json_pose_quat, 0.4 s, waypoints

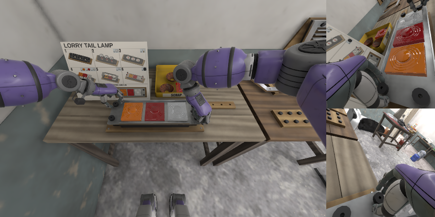R 389 -158 59, 0 0 -100, -75 -66 0, 32, tips 15 24 124, 24 71 126, 6 70 125, -10 40 66. L 469 239 57, 0 1 -100, -64 76 1, 33, tips 15 -23 124, 23 -71 125, 6 -71 125, -10 -41 66. Base. Head 0 54. Camera 111 0 514, 58 0 -81, 0 -100 0
{"right": {"position": [0.389, -0.158, 0.059], "rotation": [0.001, -0.911, 0.413, 0.002], "gripper": 0.032, "thumb": [0.015, 0.024, 0.124], "index": [0.024, 0.071, 0.126], "middle": [0.006, 0.070, 0.125], "ring": [-0.010, 0.040, 0.066]}, "left": {"position": [0.469, 0.239, 0.057], "rotation": [0.000, 0.343, -0.939, -0.003], "gripper": 0.033, "thumb": [0.015, -0.023, 0.124], "index": [0.023, -0.071, 0.125], "middle": [0.006, -0.071, 0.125], "ring": [-0.010, -0.041, 0.066]}, "base": [0.000, 0.000, 0.000], "head": [-0.001, 0.948]}

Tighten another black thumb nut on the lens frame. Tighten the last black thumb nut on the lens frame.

{"right": {"position": [0.389, -0.159, 0.059], "rotation": [0.000, -0.972, 0.235, 0.000], "gripper": 0.031, "thumb": [0.016, 0.024, 0.123], "index": [0.024, 0.070, 0.126], "ring": [-0.010, 0.040, 0.065]}, "left": {"position": [0.468, 0.238, 0.058], "rotation": [0.002, 0.507, -0.862, 0.001], "middle": [0.006, -0.070, 0.125], "ring": [-0.010, -0.041, 0.065]}, "head": [-0.001, 0.946]}
